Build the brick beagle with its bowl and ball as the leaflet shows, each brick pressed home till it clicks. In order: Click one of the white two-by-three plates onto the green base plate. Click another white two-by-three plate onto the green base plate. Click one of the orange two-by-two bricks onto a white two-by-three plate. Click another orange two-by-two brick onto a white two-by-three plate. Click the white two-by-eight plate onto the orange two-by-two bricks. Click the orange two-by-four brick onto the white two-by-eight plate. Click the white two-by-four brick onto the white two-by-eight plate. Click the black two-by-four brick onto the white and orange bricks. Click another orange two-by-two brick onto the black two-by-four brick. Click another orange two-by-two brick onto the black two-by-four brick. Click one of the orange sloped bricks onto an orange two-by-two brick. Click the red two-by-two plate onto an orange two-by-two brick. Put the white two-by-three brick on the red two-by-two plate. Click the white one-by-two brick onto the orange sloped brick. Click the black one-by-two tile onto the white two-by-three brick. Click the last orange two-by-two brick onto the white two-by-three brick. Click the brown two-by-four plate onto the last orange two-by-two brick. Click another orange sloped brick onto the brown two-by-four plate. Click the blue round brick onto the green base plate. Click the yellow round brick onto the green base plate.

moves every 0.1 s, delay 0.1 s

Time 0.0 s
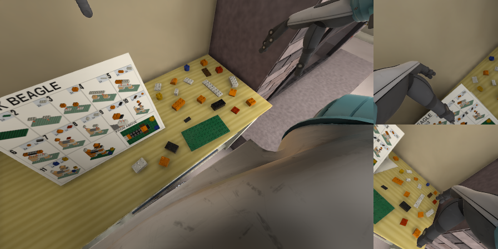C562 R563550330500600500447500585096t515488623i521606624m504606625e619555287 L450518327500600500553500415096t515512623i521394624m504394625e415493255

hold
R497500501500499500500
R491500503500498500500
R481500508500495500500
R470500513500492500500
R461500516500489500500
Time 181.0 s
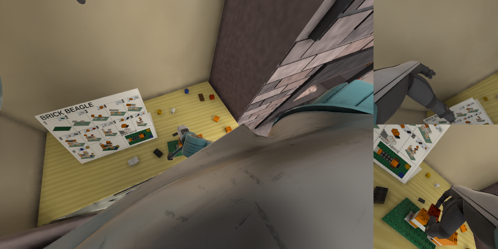C562 R493644306500600500476500597016t517525607i518567608m506545563e572603268 L440519344500600500553500415096t515512623i521394624m504394625e428520275

R499508500 L500500500
R500503500
hold
R500501500
hold
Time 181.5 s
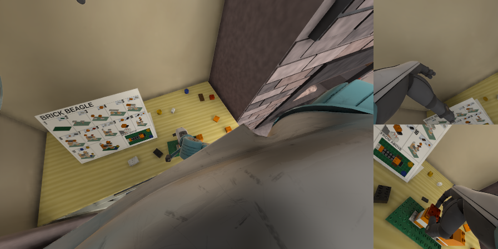C562 R492648306499600500476500597016t517525607i518567608m506545563e571603268 L440519344500600500553500415096t515512623i521394624m504394625e428520275

hold
hold
R502504499500501500500
R503508499500502500500
R502507500
R501503502
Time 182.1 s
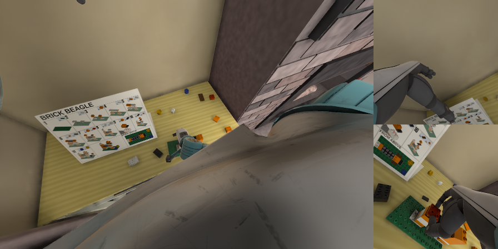C562 R493650305500600500477500597016t517525607i518567608m506545563e571603267 L440519344500600500553500415096t515512623i521394624m504394625e427520275

R501502503
R500503503
R499502501
R499502499
R500503498
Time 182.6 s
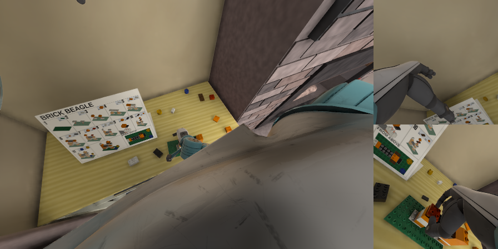C562 R493651307499600500478500597016t517525607i518567608m506545563e571603267 L440519344500600500553500415096t515512623i521394624m504394625e427520275

R501503498500501500500
R501504499
hold
R501505499499499499500
hold
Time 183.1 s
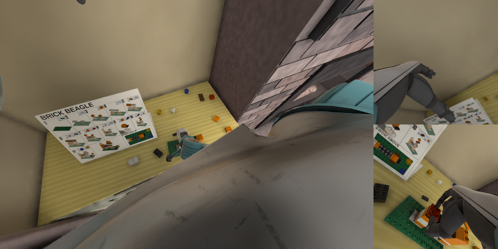C562 R493651306499600500479499598016t517525607i518567608m506545563e571603267 L440519344500600500553500415096t515512623i521394624m504394625e427520275

hold
R501503500
hold
R501500500
R501497500
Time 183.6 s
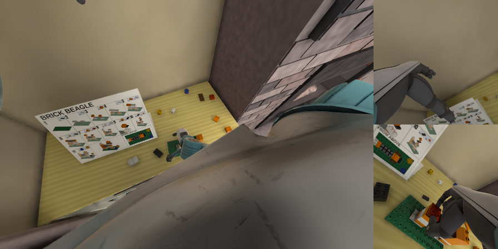C562 R493651306500600499478500598015t517526607i518566608m506545563e571603267 L440519344500600500553500415096t515512623i521394624m504394625e427520275

R500497499
R500498498
hold
hold
Rt502514493
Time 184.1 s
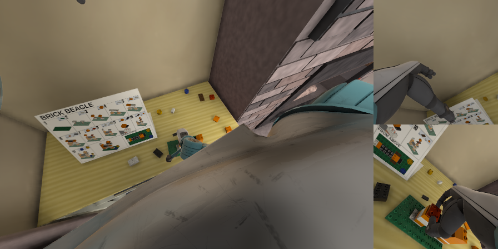C562 R493650306500600500478500598015t517525608i519565607m506545563e571603267 L440519344500600500553500415096t515512623i521394624m504394625e428520275

hold
hold
R500498501496502500500
R500497501492503499500t501515492i501489495
R499498501490503499500
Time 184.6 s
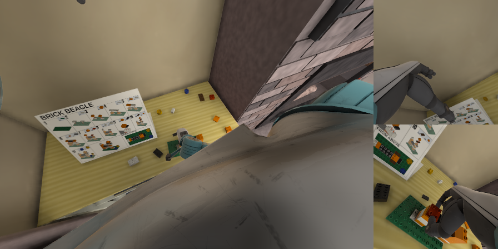C562 R493649306500600496480504598015t518525608i519564606m506545563e570603267 L440519344500600500553500415096t515512623i521394624m504394625e427520275

R499500501491503499500
R500501501494502500500
R500502500
hold
R500501500i502490497
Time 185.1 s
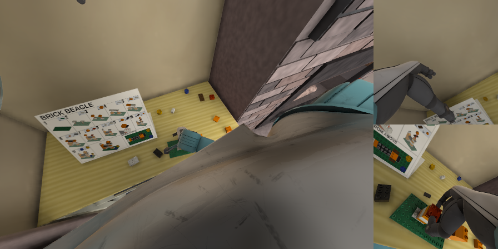C562 R493650306500599485483515597014t518525608i518564606m506545563e568604268 L440519344500600500553500415096t515512623i521394624m504394625e427520275

hold
hold
R500499501496499502500
R501498501491497504500
R501498501490497505500e507498512
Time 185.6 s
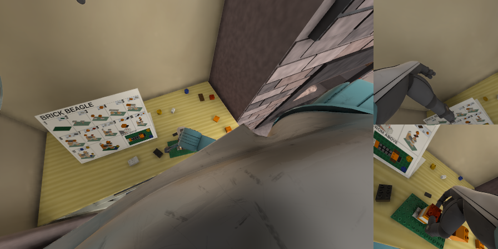C562 R493650306498598481481519596014t518525608i519564606m506545563e568604268 L440519344500600500553500415096t515512623i521394624m504394625e428520275

R500500501490497504500
R500501501
R500502500498499501500
R501502500
R501502500
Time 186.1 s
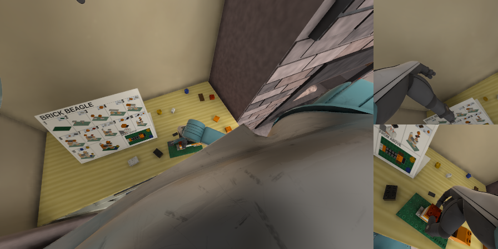C562 R493649305495595470477528593014t518525608i519564607m506545563e570603272 L440519344500600500553500415096t515512623i521394624m504394625e428519275

hold
hold
hold
R500500500500501500500
R500501500500502500500
R500502501
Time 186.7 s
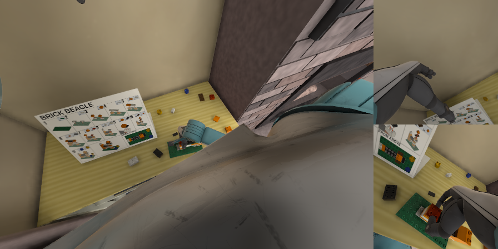C562 R493650305494595470478528593014t518525608i519564607m506545563e570603272 L440519344500600500553500415096t515512623i521394624m504394625e428519275

R500503501
hold
R499501499500499500500
R500501499500500500500
R501501499500502500500t501515490i501490497
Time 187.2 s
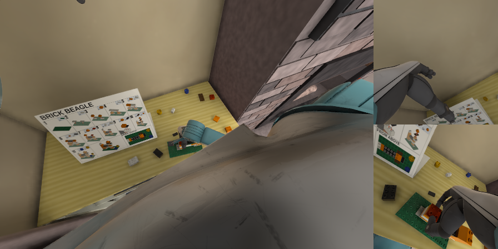C562 R493651306494595470478528593014t518525608i519564606m506545563e570603272 L440519344500600500553500415096t515512623i521394624m504394625e428519275

R501502500500501500500
R501503500
R500503501
hold
hold
hold
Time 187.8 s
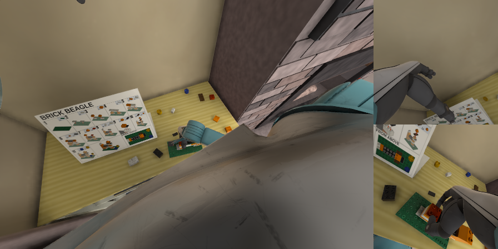C562 R493651306493595470479528594014t518526608i518565607m506545563e570603272 L440519344500600500553500415096t515512623i521394624m504394625e428519275

R501502500t500508496i500494499
R501500500t500500499i500499500
R501499501t500499500i500501500
R501497500502499499500t500498500i500501500
R500493498517499496500t500498500i500502500
R500490497530499494500t500497500i500502500
R499491497523499497500i500503500m500500501
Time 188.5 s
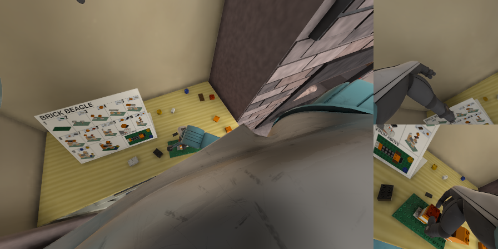C562 R493648306499600492479507597018t518523608i518568607m506545563e571603268 L440519344500600500553500415096t515512623i521394624m504394625e428519275

R499496498509499499500t499499499m500499505
Rm500500506
Rt499501499i499501501m500500506
Rt500504499i500498501m500500507
R500499500t500506500i500496501
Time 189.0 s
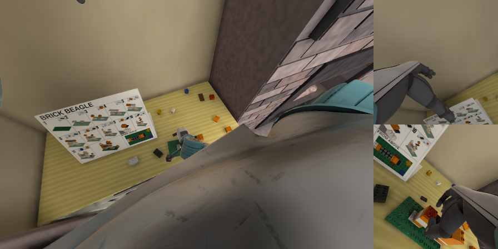C562 R493647306500600500478500597020t517522607i517570607m506544570e571603266 L440519344500600500553500415096t515512623i521394624m504394625e428519275

Rt500505500i500495500
Ri500495500
Rt500502500i500495500
R500501500i500495500
Rt501502500i501495500
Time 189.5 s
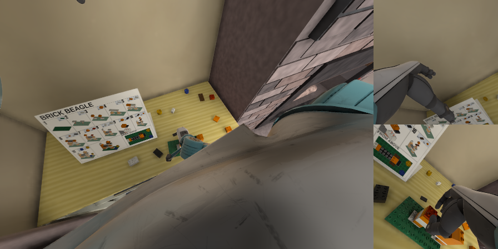C562 R493647306500600500478500597010t517529607i518562608m506544574e571603266 L440519344500600500553500415096t515512623i521394624m504394625e428519275

R500502500t501503500i501495500
Rt500504500i501495500
R500502500t500504500i501495500
R500503500t500504500i501495500
R500506500t500504499i500495499
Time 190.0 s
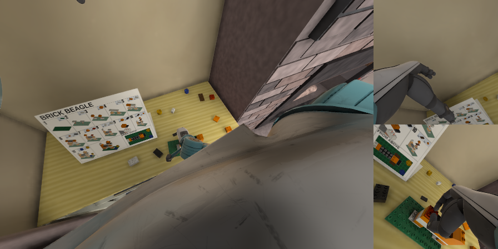C562 R493648306500600500478500597002t518533607i519556608m506544574e571603266 L440519344500600500553500415096t515512623i521394624m504394625e428519275

R501508500i500496500
R501510499t500503500
R502511499t500503501
R501511498t500503501
R501509498t500503501
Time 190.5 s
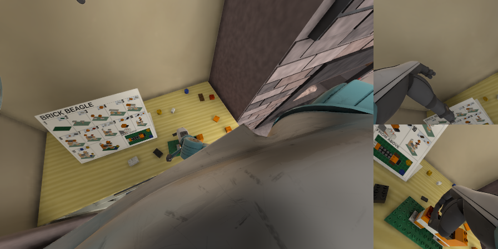C562 R493649307499600501478499598000t518538606i520550606m506544574e571603266 L440519344500600500553500415096t515512623i521394624m504394625e427520275

R502505498t500503501
R502501498t500503501
R501498499t500504500
R501497499t500501499i500499500
R501497500t500504497i501496498m500500498
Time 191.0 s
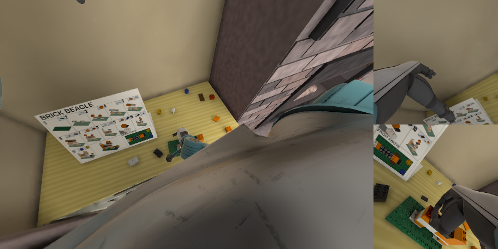C562 R493649306500600500478500597000t518540607i519552608m506544574e571603266 L440519344500600500553500415096t515512623i521394624m504394625e428519275

Rt500506496i501493496m500500497
R500500500m500500497
Rt501506497i501495497m500500497
R500499500
R500497500t501499501i500503500m500500499
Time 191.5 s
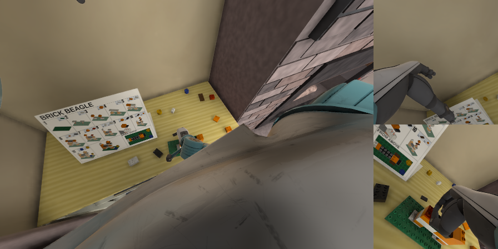C562 R493648306500600500478500597000t517540606i519550607m506544570e571603266 L440519344500600500553500415096t515512623i521394624m504394625e428519275

R500493500t499487502i498517501m500500502
R500488500t498480500i497525500
R500485500t497479501i497521500m500500502e500499504
R500487500i498513499m500500503
R500491500t499493500
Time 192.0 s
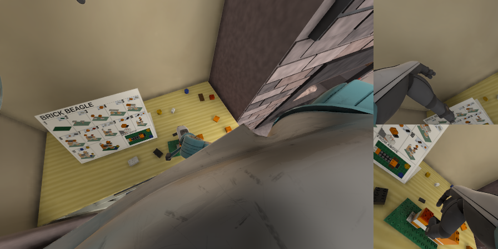C562 R493643306500600500478500597024t515520608i517574608m506544572e571603266 L440519344500600500553500415096t515512623i521394624m504394625e428520275

hold
hold
Rt501499499
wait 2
Rt501498504i500503506m500500504
Rt503491512i501512515m499505523
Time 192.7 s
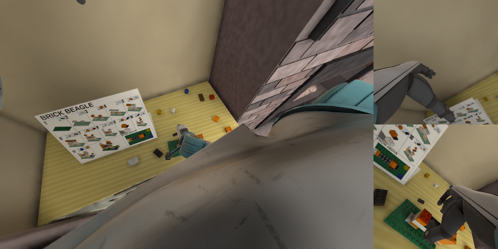C562 R493641306500600500478500597030t516516607i516578607m506544574e571603267 L440519344500600500553500415096t515512623i521394624m504394625e427520275

Rt500482516i503522516m498528544
Rt497476512i505522510m497551544
Rt499482505i506514502m500554527
Rt500489500i505505500m503535508
Rt500496499i503502500m503519501
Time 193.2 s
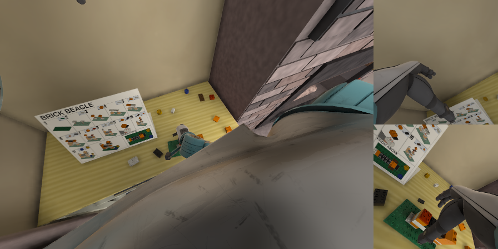C562 R493641306500600500478500597094t516491624i521604624m504594625e571603267 L440519344500600500553500415096t515512623i521394624m504394625e427520275

hold
Ri501500500
hold
R499500500e504498521
Re506495541
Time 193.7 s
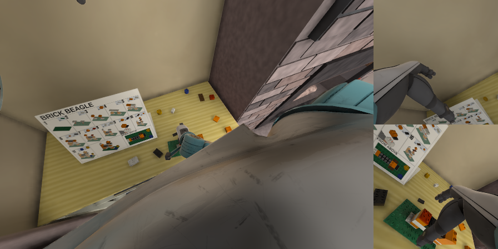C562 R493641306500600500478500597096t516488623i524604625m506607626e571603267 L440519344500600500553500415096t515512623i521394624m504394625e427520275

R500500501e505493547
Re502491546
Re499488544
Re496486542
Re494485540
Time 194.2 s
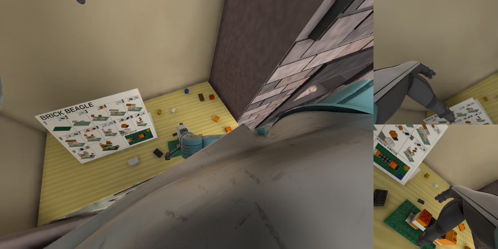C562 R493641306500600500478499597096t516488623i524603625m507607626e571597294 L440519344500600500553500415096t515512623i521394624m504394625e427520275

Re492484538
Re489483536
Re487482535
Re485481532
Re484479530
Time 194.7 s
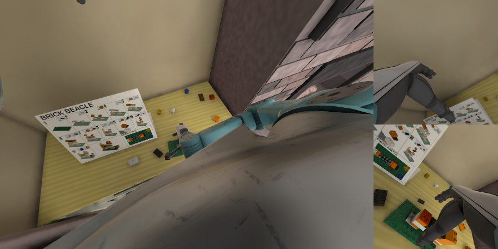C562 R493641306500600500478500597096t516488623i524603625m507607626e567590310 L440519344500600500553500415096t515512623i521394624m504394625e427520275

Re484481525
R500500500
hold
hold
hold
hold
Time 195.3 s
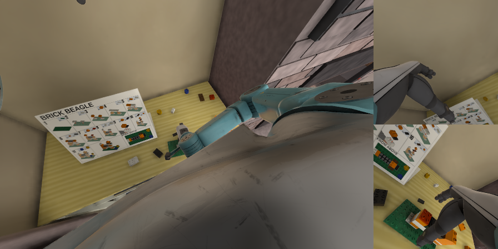C562 R493641306500600500478500597096t516488623i524604625m507607626e561583319 L440519344500600500553500415096t515512623i521394624m504394625e428520275

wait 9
Re495494507
Re487486515
Re481481520
Re478479520
Re476478518
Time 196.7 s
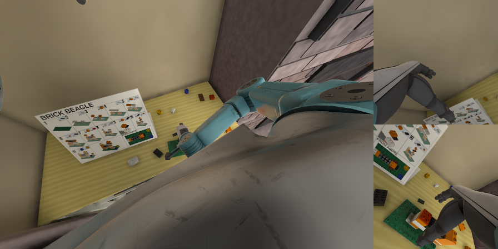C562 R493641306500600500478500597096t516488623i524604625m507607626e554576326 L440519344500600500553500415096t515512623i521394624m504394625e427520275

Re475477516
Re473476515
Re471475512
Re472477509
hold
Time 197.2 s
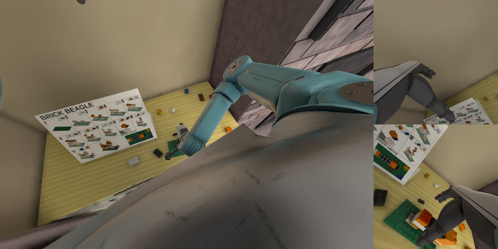C562 R493641306500600500478500597096t516488623i524604625m507607626e542566333 L440519344500600500553500415096t515512623i521394624m504394625e428520275

hold
hold
hold
hold
hold
hold
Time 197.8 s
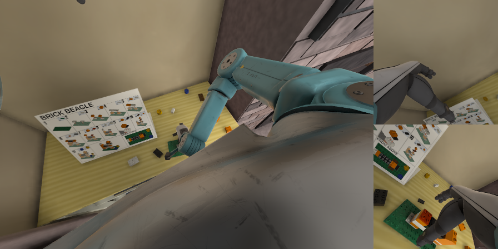C562 R493641306500600500478500597096t516488623i524604625m507607626e538563334 L440519344500600500553500415096t515512623i521394624m504394625e428520275

R495500498500499500500t499504501i500499500m500499499e494498500
R489500496500498500500t499512501i500494500m500493499e488499498
R478502493500497500500t500516501i500489500m500488499e481502495
R467504490500495500500t500514500m500488500e474505491
R456506486500494500500t500512500i500490499m500487500e467507486
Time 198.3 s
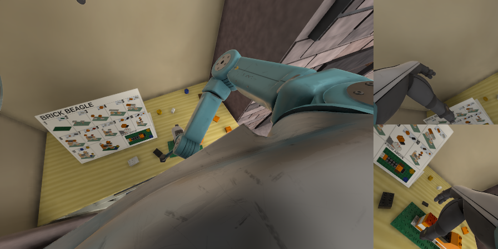C562 R486642304500600500474500597080t515501624i524594626m506598625e533563333 L440519344500600500553500415096t515512623i521394624m504394625e427520275

R448508483500492500500t500507500i500489500m500487501e472517480
R444509482500492501500t500505500i500498500m500499500e478525475
R445510483500492501500t500509500i500497500m500498500
R445510483500491501500t500502500i500497500m500496500
R444510482500491501500t500502500i500497500m500496500
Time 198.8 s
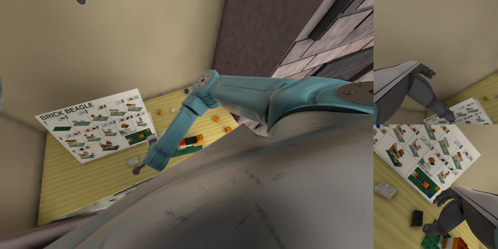C562 R458647295500600500461500592059t515513624i524586625m506588625e518571321 L440519344500600500553500415096t515512623i521394624m504394625e427520275

R444509482500492501500t500497500i500498500m500499500e475516465
R447509484500492501500i500499500m500498500e482522461
R456509486500493500500e486519462
R465509489501494501500e488514466
R477509493501496501500e492510475
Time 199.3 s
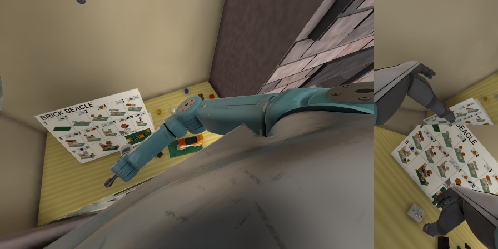C562 R431652286501600499448501586056t515511624i524583625m506583625e505579302 L440519344500600500553500415096t515512623i521394624m504394625e428520275

R487509497e497507484
R495507499500499501500e500506490
R499505500e503505495
Re503505496
hold
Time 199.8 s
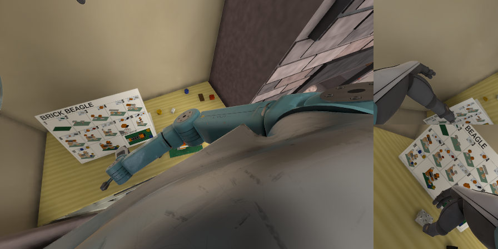C562 R426655285500600500446500584056t515511624i524583625m506582625e503583294 L440519344500600500553500415096t515512623i521394624m504394625e427520275

hold
hold
Re497496503
Re492490506
R499500500e489486508
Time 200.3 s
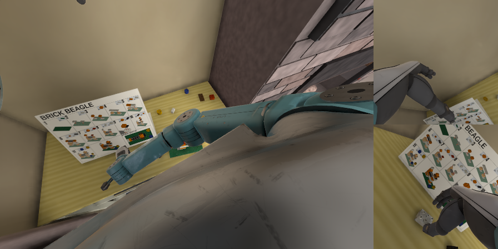C562 R426655285499600500446500584056t515511624i524583625m506582625e502582294 L440519344500600500553500415096t515512623i521394624m504394625e427520275

R499501500t500502500i500498500m500498500e489486507
R501506501t500505500i500495500m500495500e495495501
R502512501m500495500
R502516501t500505500i500495500m500495500
R501516501500499500500t500504500i500495500m500495500
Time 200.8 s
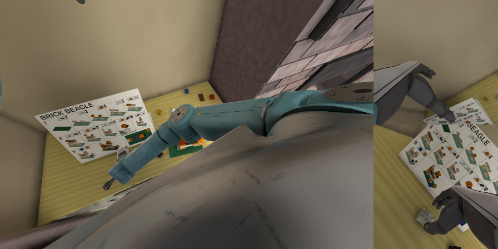C562 R427659285500600500446500584048t515515624i524578625m506578625e499579295 L440519344500600500553500415096t515512623i521394624m504394625e427520275

R501513500t500504500i500495500m500495500
R500510500t500504500i500495500m500495500
R500507500t500504500i500495500m500495500
R500504500t500504500i500495500m500495500
R500502500t500504500i500495500m500495500
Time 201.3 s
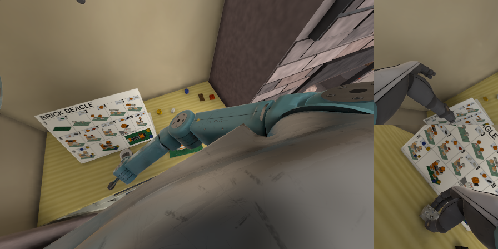C562 R427665285500600500445500584033t515521624i524570625m506569625e500581291 L440519344500600500553500415096t515512623i521394624m504394625e428520275

R500501500t500504500i500495500m500495500
Rt500501500i500495500m500495500
Rt500503499i500498499m500498499
Rt501515496i499494498m500494497
Rt502526492i499490497m500490495
